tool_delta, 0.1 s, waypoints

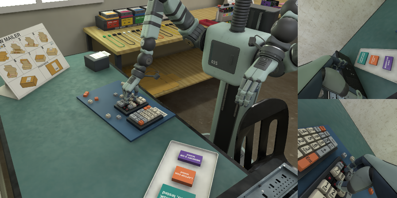R -73 630 953, 0 100 1, -72 1 -69, 17, tips 12 19 105, 13 61 106, 5 37 59, -8 34 53. L 299 377 609, 0 100 0, 74 0 67, 81, tips 13 10 103, 18 -89 104, 3 -89 105, -11 -90 102. Base. Camera 686, 1 55 84, 100 -2 0

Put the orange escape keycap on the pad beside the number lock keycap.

R465522490500501511501t500499500i500500500m500500501r500500502 L500500500500500500500 B500500500
